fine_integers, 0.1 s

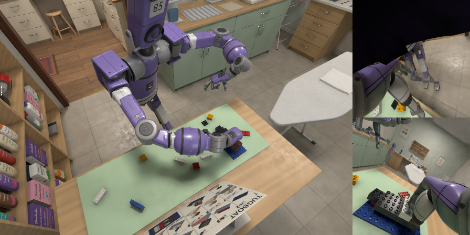R 587 92 943, 0 33 -94, 21 92 33, 0, tips 21 45 81, 17 51 126, 6 43 75, -10 40 66. L 330 281 1000, 0 0 -100, 79 61 0, 96, tips 15 12 123, 24 -106 124, 6 -106 125, -10 -40 66. Base. Camera 733 -429 1729, -45 42 -79, 71 71 -3
58731,9234,94308,-3308,-30452,-5215,0,2121,4454,8059,1658,5140,12559,617,4346,7470,-984,4026,6615,32974,28117,100016,-13782,-28217,-25,9600,1521,1239,12292,2376,-10588,12408,631,-10637,12532,-1018,-4026,6573,0,0,0

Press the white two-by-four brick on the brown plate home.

58728,9295,94211,-3311,-30452,-5211,0,2195,4544,8059,1658,4840,12459,619,4346,7461,-986,4026,6605,32991,28153,99975,-13780,-28217,-24,9600,1559,1212,12265,2384,-10633,12465,614,-10600,12477,-1016,-4026,6583,5,2,0
